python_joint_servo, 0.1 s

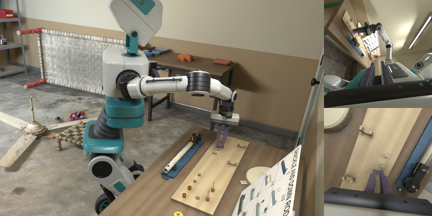R joints 112 40 -127 94 -74 67 158, 495 -244 29, 0 0 -100, -92 38 0, 14. L joints -23 33 36 140 -45 82 -145, 232 149 239, 5 -100 0, -1 0 100, 24. Torso joints 296. Base. Camera -31 -1369 701, 18 91 -38, 98 -17 6
right.servo_j([1.948, 0.693, -2.220, 1.633, -1.285, 1.172, 2.751])
right.gripper.move(0.014)
left.servo_j([-0.409, 0.575, 0.630, 2.435, -0.783, 1.435, -2.538])
left.gripper.move(0.024)
torso.move(0.296)
base.move(0.000, 0.000, 0.000)

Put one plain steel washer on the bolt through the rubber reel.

right.servo_j([2.013, 0.711, -2.189, 1.687, -1.261, 1.236, 2.704])
right.gripper.move(0.009)
left.servo_j([-0.410, 0.575, 0.631, 2.436, -0.782, 1.435, -2.538])
